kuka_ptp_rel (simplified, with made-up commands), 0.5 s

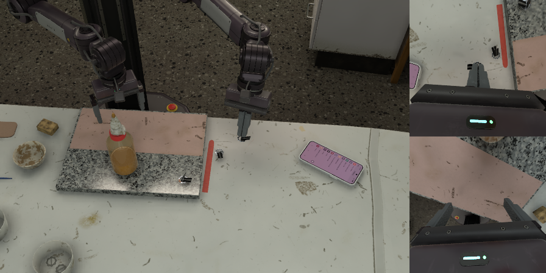R joints -9 4 -24 107 4 -98 20, 376 -98 72, 0 0 -100, 0 -100 0, 110. L joints 16 -5 14 78 -40 -77 -16, 573 179 70, 27 -24 -93, -68 -73 -1, 1. Torso joints 811. Camera 1297 -226 1074, -58 24 -78, 39 92 -1

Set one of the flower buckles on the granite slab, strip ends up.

L: PTP_REL {A1 0.07, A2 -0.33, A3 0.22, A4 0.52, A5 -0.29, A6 -0.62, A7 0.15}
L: GRIP(0.1)
